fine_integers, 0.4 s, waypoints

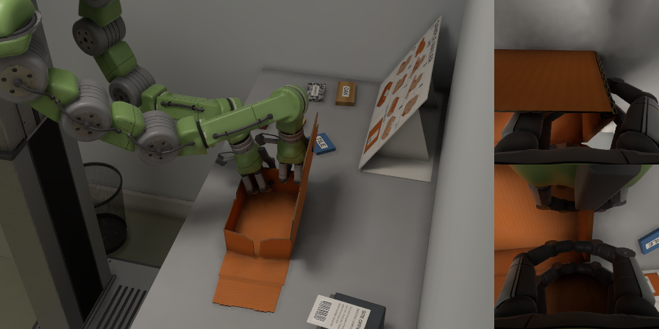R 565 111 81, 3 14 -99, -7 99 14, 0, tips 19 -9 131, 18 3 129, -18 6 129, -18 -7 130. L 491 107 19, 36 2 -93, -5 100 0, 6, tips 18 30 133, 18 7 124, -18 8 124, -18 30 139. Base. Camera 875 -1179 1253, -24 72 -65, 96 29 -4
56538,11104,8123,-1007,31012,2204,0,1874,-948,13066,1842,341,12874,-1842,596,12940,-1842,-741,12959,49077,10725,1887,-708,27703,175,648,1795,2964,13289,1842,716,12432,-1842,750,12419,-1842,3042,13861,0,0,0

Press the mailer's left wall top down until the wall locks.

56626,10525,9597,-1001,31032,2180,2355,1874,-2412,13169,1842,2298,13121,-1842,2349,13085,-1842,-2403,13112,49154,10734,1804,-704,27714,159,680,1795,3022,13394,1842,666,12483,-1842,699,12370,-1842,3095,14013,-32,-6,0
